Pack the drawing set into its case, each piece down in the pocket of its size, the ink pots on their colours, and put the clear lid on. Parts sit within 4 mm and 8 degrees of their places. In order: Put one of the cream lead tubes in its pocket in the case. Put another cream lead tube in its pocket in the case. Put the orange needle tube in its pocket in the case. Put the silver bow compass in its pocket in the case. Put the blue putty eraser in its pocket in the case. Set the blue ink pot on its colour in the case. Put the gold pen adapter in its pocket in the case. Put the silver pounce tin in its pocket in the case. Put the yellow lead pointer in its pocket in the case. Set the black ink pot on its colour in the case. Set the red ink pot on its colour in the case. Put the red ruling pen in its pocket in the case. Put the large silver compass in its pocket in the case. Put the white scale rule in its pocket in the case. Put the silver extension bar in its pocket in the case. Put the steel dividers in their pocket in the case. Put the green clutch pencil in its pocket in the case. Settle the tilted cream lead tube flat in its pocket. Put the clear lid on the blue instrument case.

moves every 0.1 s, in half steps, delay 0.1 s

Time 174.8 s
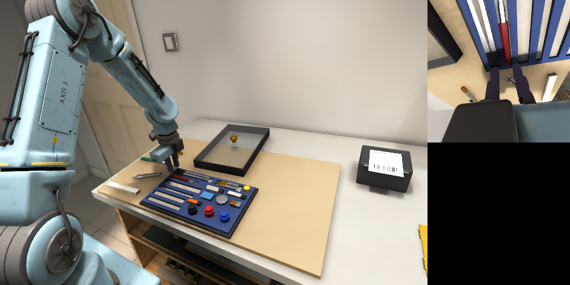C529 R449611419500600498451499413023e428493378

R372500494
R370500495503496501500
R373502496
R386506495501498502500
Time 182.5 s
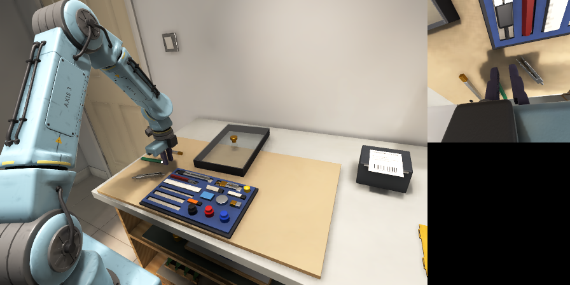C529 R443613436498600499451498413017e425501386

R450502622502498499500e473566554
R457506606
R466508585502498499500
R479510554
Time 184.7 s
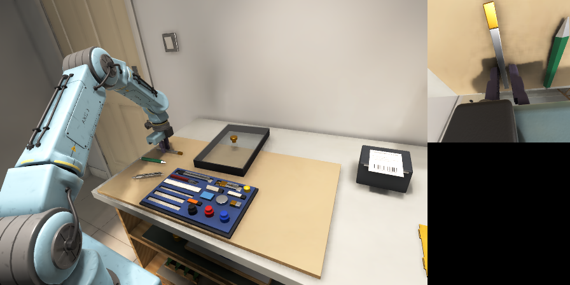C529 R434620467498600500455499411017e420523402

hold
hold
hold
hold
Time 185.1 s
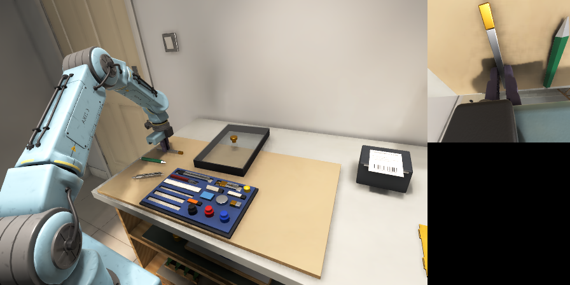C529 R434620467498600500455499411009e420522402

hold
hold
R502492499
R502482495
R505462481
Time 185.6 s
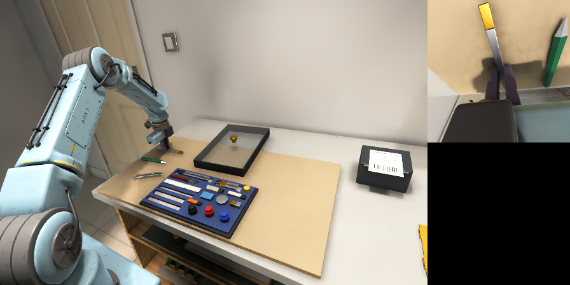C529 R434619467498600500455499411008e420522402

R510448461
R516450429500502500500
R525464401500504500500
R529482385
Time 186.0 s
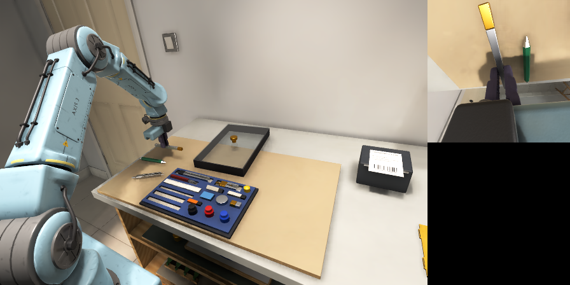C529 R437610456499600501454500411008e421511395

R530494378498504501500
R528500374
R530502373498504501500
R530504373
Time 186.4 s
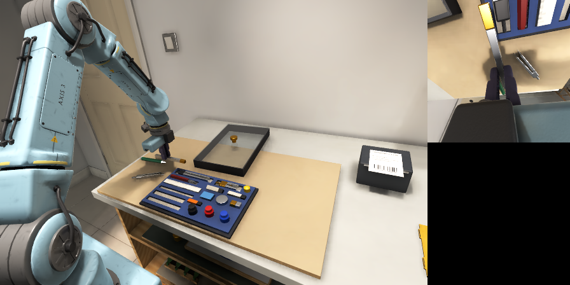C529 R444608429499600501452500412008e425496381

R529508380498504501500
R523520393
R519530414
R513528447
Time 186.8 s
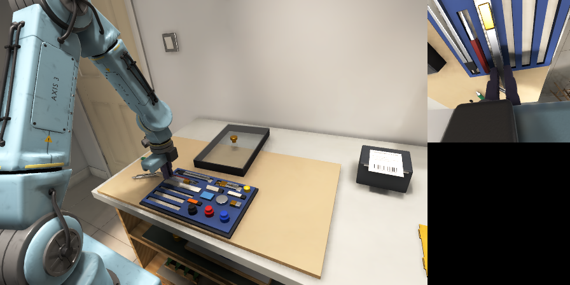C529 R449611404499600500450499413008e431488371

R507516475
R503508490500502500500
hold
hold
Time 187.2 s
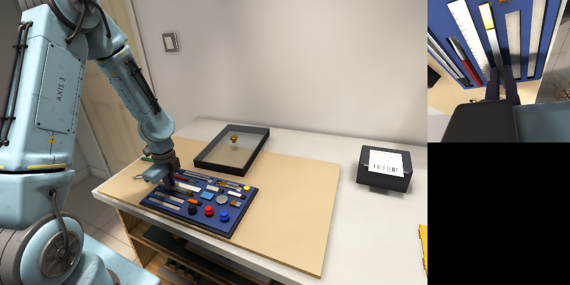C529 R451615399499600500449499414008e435489371

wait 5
R500502500
R502506499
R502510499
R500512500
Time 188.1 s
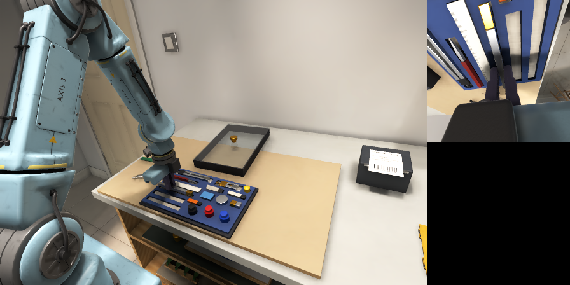C529 R451616399499600500449500414008e435489371

R500512500
R500508500
R500504500
R500502500
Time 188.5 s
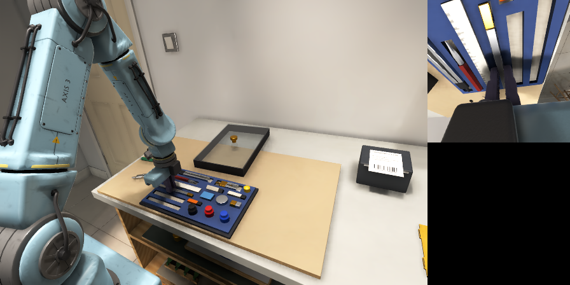C529 R451618399499600500449499414008e436491373

hold
hold
R500500500500502500510
R500500500500502500503
R500500500500500500500
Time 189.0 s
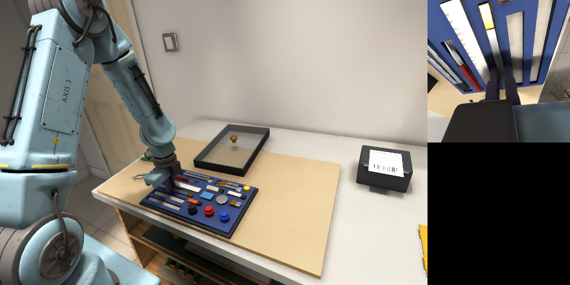C529 R451618399499600500449499414009e436491373

R500496500
R500488500
R497474503500498500500
R490466508500494500500
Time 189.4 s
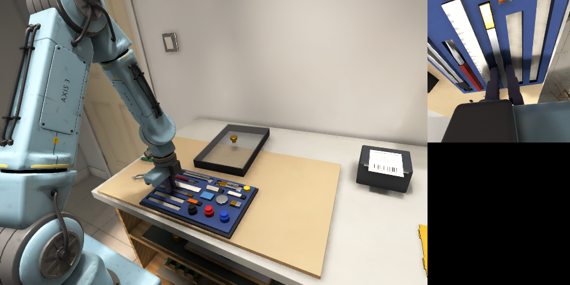C529 R451617399498600500449499414012e436490372

R472472522500486500500
R453484539500478500511
R431494554500468500500e463506515
R417498566500460500500e458512524
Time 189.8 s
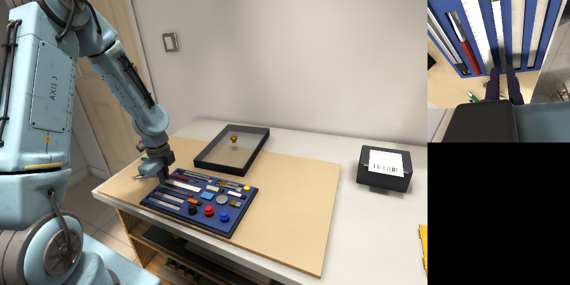C529 R445611404498600500458500409014e430488370

R408502572499456498500e453518528
R410504571499456498500e456522531
R423512560500462500500e463524532
R440520548501470502500
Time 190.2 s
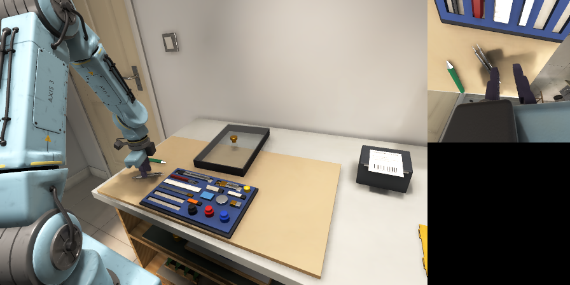C529 R426611419499600499488499401023e420491376

R463520530501482502500
R483512516502492499500
R493504505
hold
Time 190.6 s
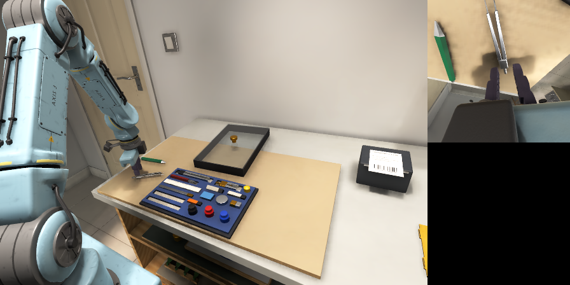C529 R417615426499600500504500400023e416496381

hold
hold
hold
R509504501
R517510500500498500500
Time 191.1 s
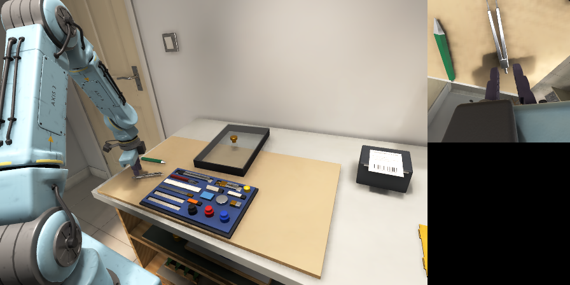C529 R417615426499600500504500400023e415496381

R518516501
R513518501
R509516501
R506514500
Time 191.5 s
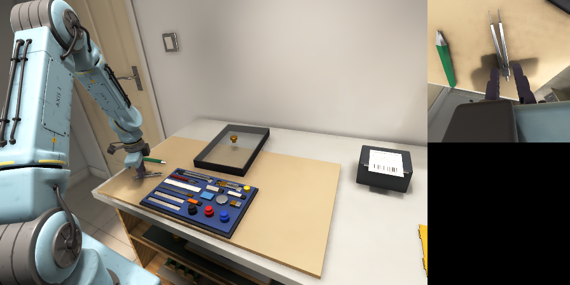C529 R420618426499600500505500400023e418498383

R502510499
R500506500
R500502500
hold
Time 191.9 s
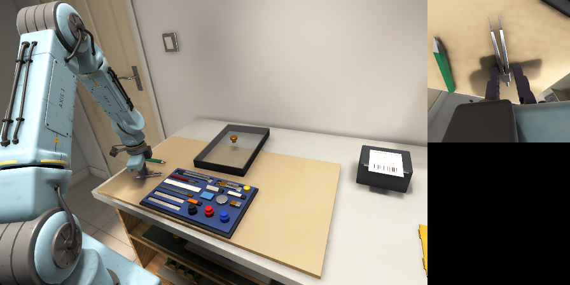C529 R421620426499600500504500400023e418499385

R500500500500500500477
hold
hold
hold
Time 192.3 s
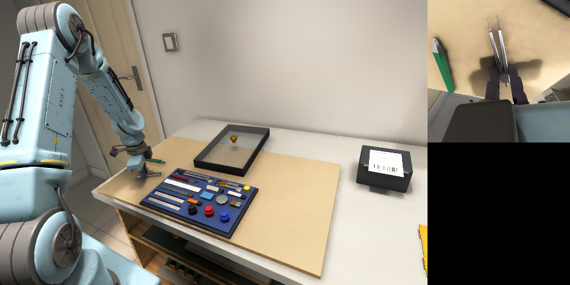C529 R421620426499600500504500400015e418499385

hold
hold
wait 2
R500492500
R503480497500502500500
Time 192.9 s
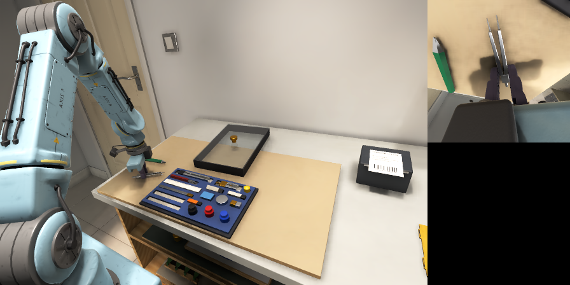C529 R421620426499600500504500400015e418499385

R513458484500508500500
R526442468498516501500
R545440445500528500500
R562454425500540500500
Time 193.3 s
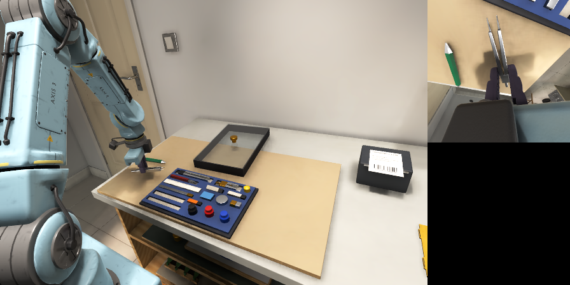C529 R425610421499600500495500400015e419493378

R571482410500546500500
R574508407498548501500
R567532416498542501500
R553542435500534500500
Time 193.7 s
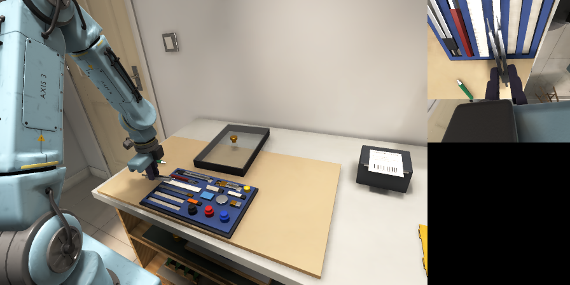C529 R440608402499600500462500407015e425485367

R533536459500522500500
R515522479500510500500
R506508493500504500500
hold
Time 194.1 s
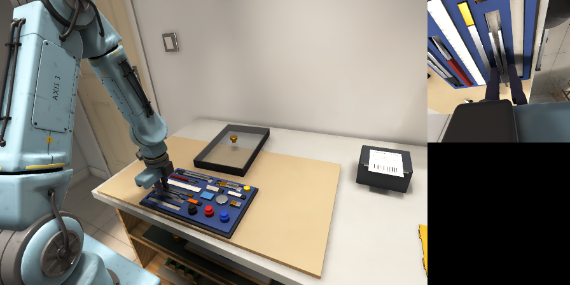C529 R447615394499600500450500414015e433487369

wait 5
R500502500
R500504500500498500500
R502506499
R502508499
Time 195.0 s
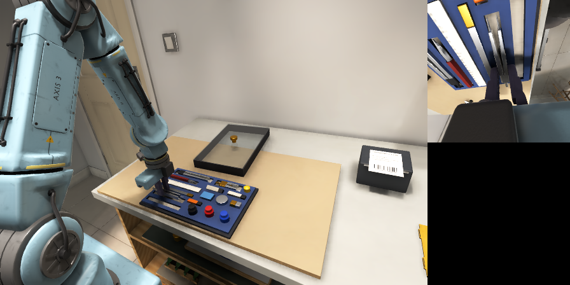C529 R447615394499600500450500413015e434488369

R500510500
R498510501
R500508500
R500506500
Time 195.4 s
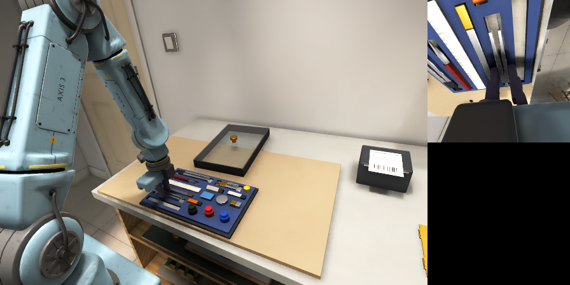C529 R447617394499600500450500413015e435489371

hold
hold
hold
R500500500500500500510
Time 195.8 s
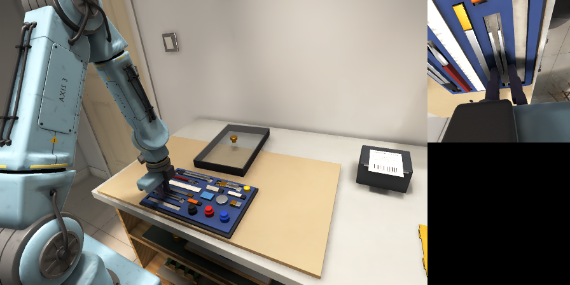C529 R447618394499600500450500413015e435490372

R500500500500500500503
hold
R500496500
R501488502
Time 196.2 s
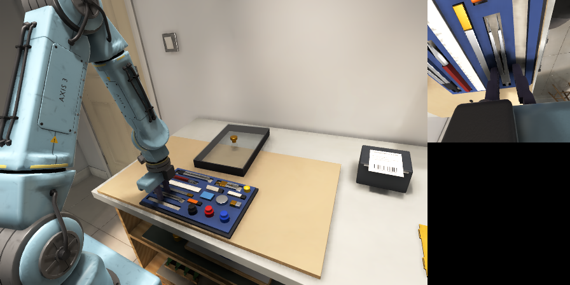C529 R447618394499600500450500413018e435490371

R497478508
R492472516
R480480541500498500500
R466492570500496500503
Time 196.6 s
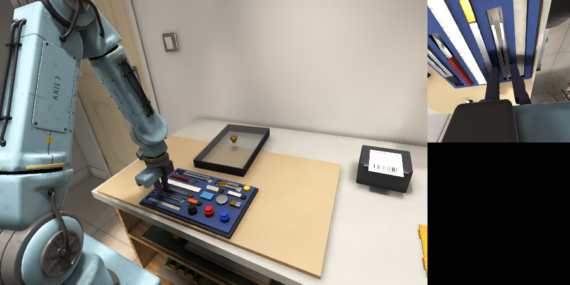C529 R446614396499600500450500413018e432487369

R452498595500496500500
R443500610500494500500e455530544
R440500617500494500500e457536548
R441500619500494500500e455542549
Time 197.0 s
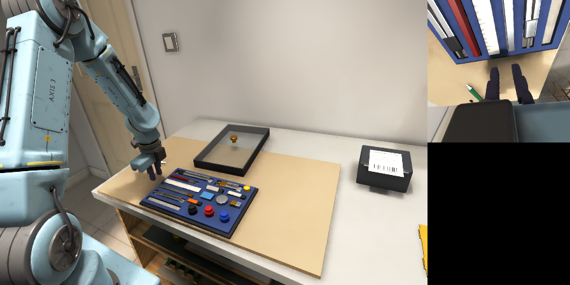C529 R436613415498600500453499412021e423492376

R438500618502494499500e457546548
R441502615502494499500
R447504604
R458508586500496500500
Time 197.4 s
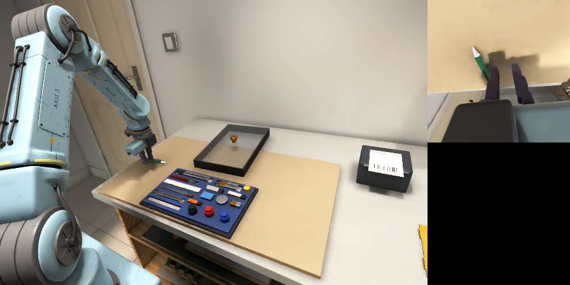C529 R423613441499600500457499410021e413502387

R471510555
R485508528502498499500
R496504510
hold
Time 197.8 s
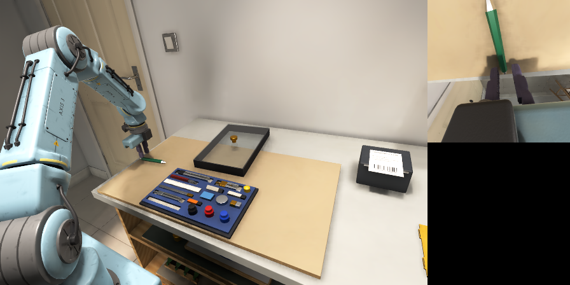C529 R416614454499600499459499409021e409510393

hold
hold
hold
R509506496
R518512491
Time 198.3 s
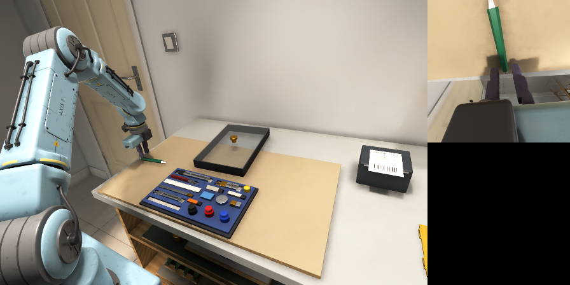C529 R416615454499600500459499409021e409510393

R520518490
R516520491
R511518495
R507516497
